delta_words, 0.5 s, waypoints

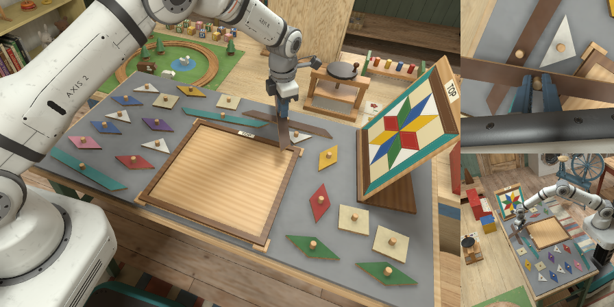R 158 589 736, 12 99 3, 23 0 -97, 12. Camera 680, 0 72 69, 100 -1 0

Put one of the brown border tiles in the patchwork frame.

R left 38 near 32 cw 48 close 5
